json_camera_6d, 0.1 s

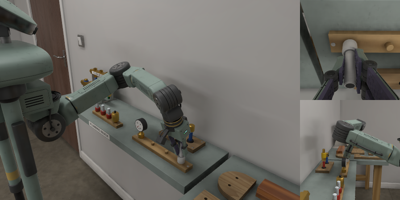R 117 184 808, 26 77 58, -68 -28 68, 15. Camera 542, 1 -93 -37
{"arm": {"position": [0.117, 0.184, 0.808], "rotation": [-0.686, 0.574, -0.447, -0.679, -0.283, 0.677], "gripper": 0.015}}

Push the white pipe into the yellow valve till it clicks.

{"arm": {"position": [0.117, 0.174, 0.805], "rotation": [-0.685, 0.574, -0.447, -0.679, -0.282, 0.678], "gripper": 0.000}}
